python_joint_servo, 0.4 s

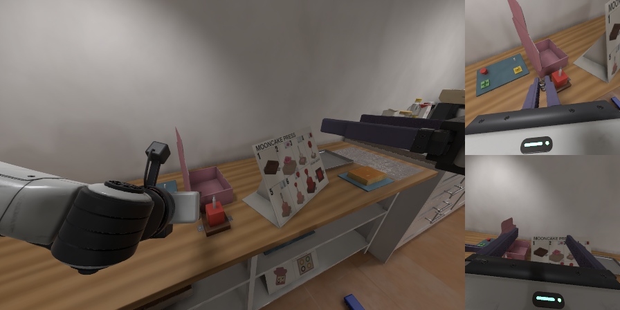R joints 38 45 22 140 -111 83 21, 452 -255 386, 90 43 -7, 43 -90 -4, 128. L joints 127 32 -112 135 -121 79 108, 482 103 182, 80 -1 -60, -1 -100 0, 15. Torso joints 304. Base. Camera 161 -5 457, 91 -5 -42, -6 -100 0
right.servo_j([0.662, 0.783, 0.378, 2.445, -1.930, 1.443, 0.366])
right.gripper.move(0.128)
left.servo_j([2.223, 0.554, -1.947, 2.355, -2.110, 1.379, 1.891])
left.gripper.move(0.015)
torso.move(0.304)
base.move(0.000, 0.000, 0.000)

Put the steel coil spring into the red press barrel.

right.servo_j([0.664, 0.784, 0.378, 2.443, -1.928, 1.443, 0.366])
left.servo_j([2.112, 0.350, -1.956, 2.024, -2.139, 1.289, 1.819])
left.gripper.move(0.005)
